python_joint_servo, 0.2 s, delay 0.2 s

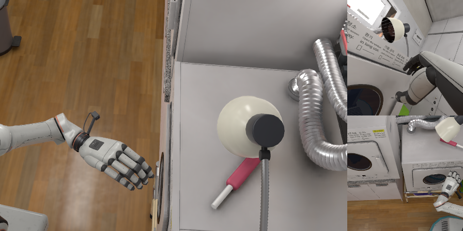R joints -66 -5 133 123 -106 -11, 477 247 1053, 76 -21 -61, 54 -33 78, 81, tips 20 15 176, 31 120 178, 5 115 178, -18 115 172, -39 117 155. Torso joints 384. Camera 637 -673 2492, -5 64 -77, 98 19 9
arm.servo_j([-1.157, -0.095, 2.328, 2.147, -1.843, -0.184])
arm.gripper.move(0.081)
arm.move_thumb(0.020, 0.015, 0.176)
arm.move_index(0.031, 0.120, 0.178)
arm.move_middle(0.005, 0.115, 0.178)
arm.move_ring(-0.018, 0.115, 0.172)
arm.move_little(-0.039, 0.117, 0.155)
torso.move(0.384)

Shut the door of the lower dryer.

arm.servo_j([-1.174, -0.103, 2.324, 2.171, -1.861, -0.192])
arm.gripper.move(0.078)
arm.move_thumb(0.021, 0.016, 0.177)
arm.move_index(0.031, 0.117, 0.179)
arm.move_ring(-0.018, 0.116, 0.172)
arm.move_little(-0.039, 0.118, 0.155)
